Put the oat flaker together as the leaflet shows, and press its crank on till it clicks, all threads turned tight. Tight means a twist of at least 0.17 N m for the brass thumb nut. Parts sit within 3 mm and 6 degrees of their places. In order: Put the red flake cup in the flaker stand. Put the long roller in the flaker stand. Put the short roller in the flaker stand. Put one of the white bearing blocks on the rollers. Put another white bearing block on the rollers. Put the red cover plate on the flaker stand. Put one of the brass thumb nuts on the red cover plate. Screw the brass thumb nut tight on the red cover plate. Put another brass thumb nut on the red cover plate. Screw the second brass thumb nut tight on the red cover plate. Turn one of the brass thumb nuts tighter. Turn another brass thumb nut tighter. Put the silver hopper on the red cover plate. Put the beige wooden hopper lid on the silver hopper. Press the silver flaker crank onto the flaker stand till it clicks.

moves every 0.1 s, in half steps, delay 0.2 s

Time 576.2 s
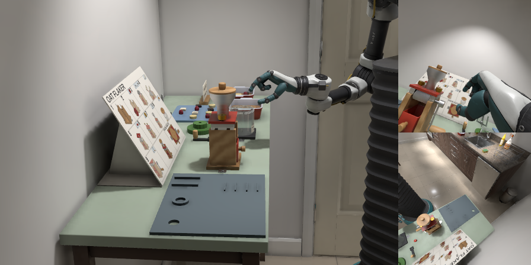C519 R545607656418550472446417511021t515522624i515572626m506543574r490541566l479539560e655612720

R500498497
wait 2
R489524491
R478550486
R467576479
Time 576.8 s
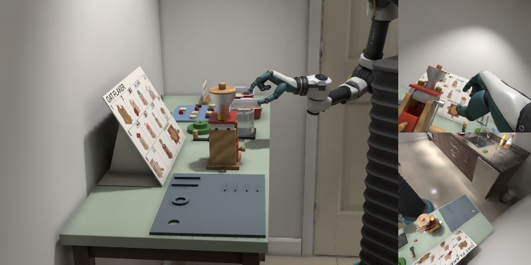C519 R544607656418550473446417511021t515522624i515572626m506543574r490541566l479539560e655612720

R462586477
R457592476
R457586479
R458566484
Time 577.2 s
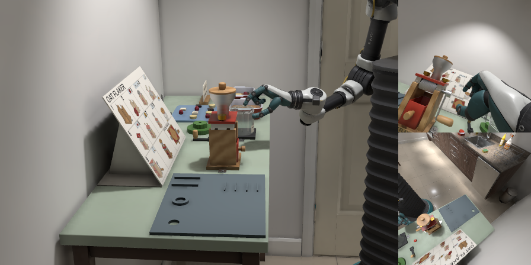C519 R538623653417549473446416511021t515522624i515572626m506543574r490541566l479539560e647613715

R458542490
R466518497
R474506499
R483498501
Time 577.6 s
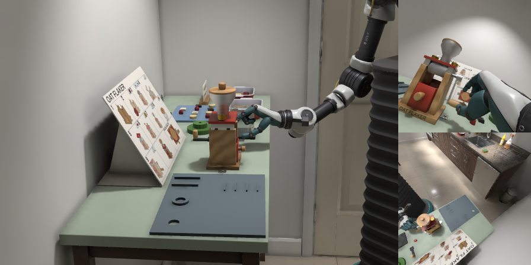C519 R529635650417549473446416511021t515522624i515572626m506543574r490541566l479539560e639612710

R486498501
R492496501
R500496500
R520492499
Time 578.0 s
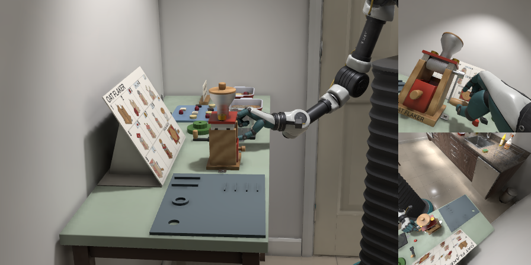C519 R525636650418550472446417511021t515522624i515572626m506543574r490541566l479539560e637611709

R540484497
R552462501
R554442508
R553426512
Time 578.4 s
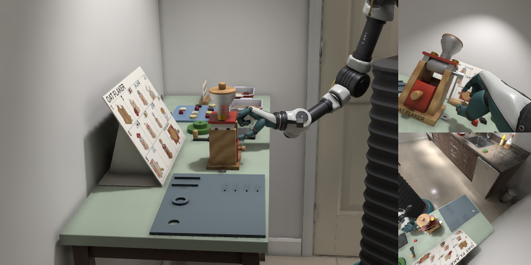C519 R529634650418550473446417511021t515522624i515572626m506543574r490541566l479539560e642612711

R551418515
R549416517
R545420515
R538432512
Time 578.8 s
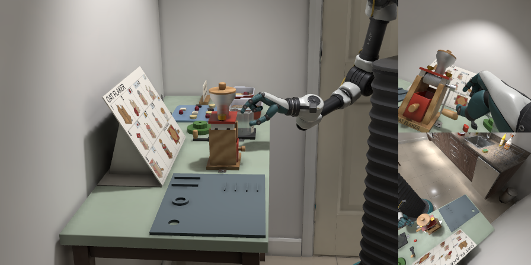C519 R539622653418550472446417511021t515522624i515572626m506543574r490541566l479539560e649612716

R527446508
R516470503
hold
hold
